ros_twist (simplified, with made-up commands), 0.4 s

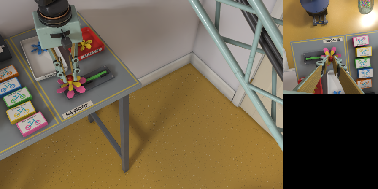R 849 137 86, 1 0 -100, 28 96 0, 20. Camera 164 361 871, 48 -38 -79, -58 -81 3

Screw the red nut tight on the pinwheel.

twist: {linear: {x: 0.001, y: 0.000, z: 0.000}, angular: {x: 0.00, y: 0.00, z: -1.51}}
gripper: {position: 0.012}
